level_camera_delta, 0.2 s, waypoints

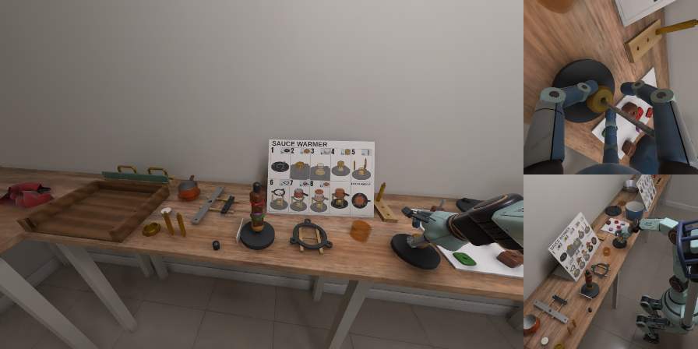R 479 409 381, 19 77 61, 86 -43 29, 40, tips 0 -30 146, 21 12 145, -25 15 147. Base. Camera 478, 0 47 88, 100 0 0

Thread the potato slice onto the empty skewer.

R500502500500500500499i500500500 B500500500
